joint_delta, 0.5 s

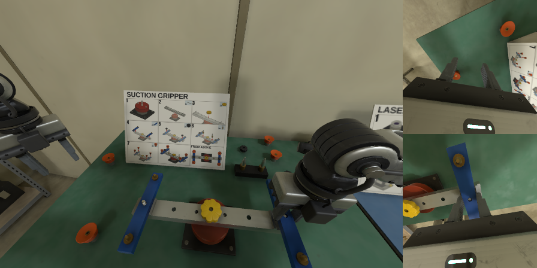R joints 82 55 -78 142 -89 97 -93, 274 -172 123, 0 0 -100, -1 -100 0, 29. L joints 116 91 -104 117 -85 101 -98, 329 411 171, 0 0 -100, 82 -57 0, 54. Torso joints 417. Base. Head 5 38. Camera 126 8 453, 79 7 -61, 9 -100 0

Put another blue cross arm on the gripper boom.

R491500493500485495499485 B500500500
